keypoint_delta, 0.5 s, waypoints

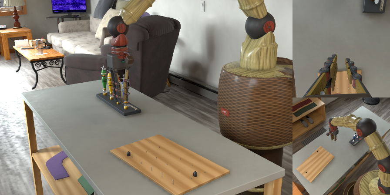R -110 465 1434, 0 100 0, 83 -1 56, 23. Base. Camera 628, -1 31 95, 100 3 0

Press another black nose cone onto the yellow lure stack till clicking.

R524568320500499501502499499 B500500500
